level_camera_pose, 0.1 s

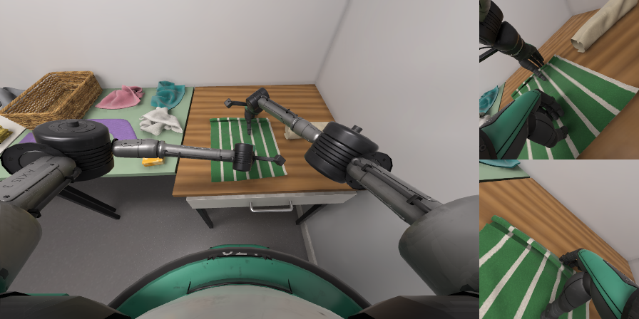R 43 531 575, 0 100 -5, -3 5 100, 96, tips 15 -12 123, 21 106 124, 4 106 125, -13 107 122, -27 101 104. L 36 534 346, 1 100 1, -11 1 -99, 20, tips 14 -30 124, 21 -64 125, 4 -65 125, -12 -65 121, -28 -66 109. Base. Head 0 52. Camera 1349, 0 82 57, 100 0 0
R511633394500600495497505600096t500500500i500500500m500500500r500500500l500500500 L509633336501600501489501401020t500500500i500500500m500500500r500500500l500500500 B500500500 E500500

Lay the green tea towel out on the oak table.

R511633394500600494497506600096i500500501m500501500l499503498 L509634335501600501488501401021t500501500r500499500
